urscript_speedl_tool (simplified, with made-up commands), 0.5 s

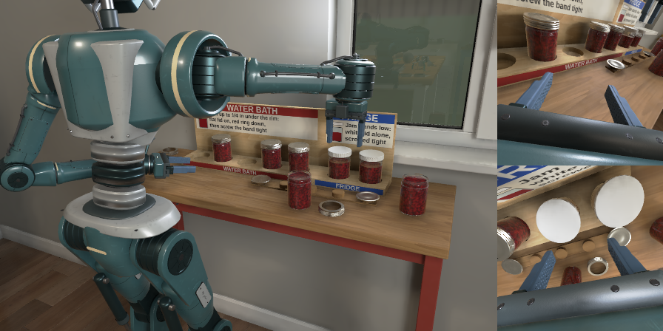R 270 374 1148, -2 100 -2, 85 0 -53, 81. L -222 471 1258, 93 18 32, 32 1 -95, 81. Base. Camera 531, -2 36 93, 100 5 0

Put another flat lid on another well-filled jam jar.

right: speedl(in_tool([0.000, 0.000, 0.000, 0.00, 0.00, 0.00]), a=5)
right: rq_move(66)
left: speedl(in_tool([0.000, 0.000, 0.000, 0.00, 0.00, 0.00]), a=5)
left: rq_move(66)
set_base([0.000, -0.124, 0.000])
